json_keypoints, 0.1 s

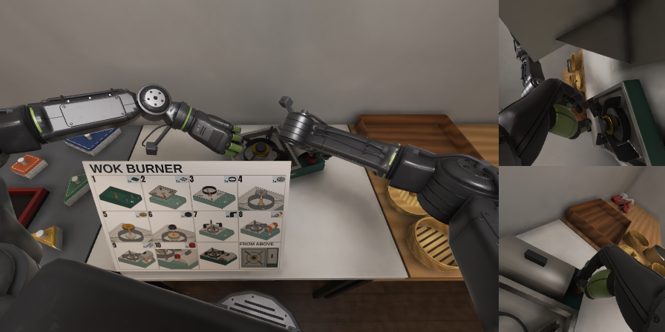R 580 -51 89, 21 7 -97, 55 -83 6, 0, tips 11 44 123, 19 47 124, 6 50 123, -10 43 56, -22 42 51. L 475 167 169, 61 -37 -70, 50 86 -2, 16, tips 15 -31 124, 23 -63 125, 6 -62 125, -10 -41 66, -21 -39 60. Base. Head 15 53. Camera 91 23 612, 58 16 -80, 26 -97 0
{"right": {"points": [554.0, -59.8, 205.9, 574.0, -42.8, 88.3, 585.0, -59.5, 89.5], "thumb": [11.5, 44.0, 122.8], "index": [18.9, 47.4, 124.4], "middle": [5.7, 50.2, 122.6], "ring": [-10.0, 42.6, 56.3], "little": [-22.1, 41.8, 51.1]}, "left": {"points": [401.9, 211.2, 253.9, 483.8, 182.7, 169.0, 465.5, 151.3, 169.6], "thumb": [14.9, -31.1, 124.4], "index": [23.2, -62.8, 125.1], "middle": [6.0, -62.1, 125.0], "ring": [-10.2, -40.7, 65.8], "little": [-21.4, -39.4, 59.6]}, "base": [0.0, 0.0, 0.000], "head": [0.264, 0.921]}

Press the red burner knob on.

{"right": {"points": [555.0, -59.7, 205.0, 574.9, -42.8, 87.4, 585.9, -59.5, 88.6], "thumb": [18.1, 69.0, 110.7], "index": [19.3, 36.6, 118.7], "middle": [5.1, 39.6, 118.3], "ring": [-9.9, 43.3, 55.7], "little": [-21.6, 41.8, 51.5]}, "left": {"points": [402.7, 210.7, 253.9, 484.5, 182.2, 168.8, 466.3, 151.0, 169.5], "thumb": [15.0, -30.7, 124.5], "index": [23.5, -63.6, 125.2], "middle": [6.0, -62.0, 125.1], "ring": [-10.2, -40.7, 65.4], "little": [-20.8, -39.1, 59.3]}}
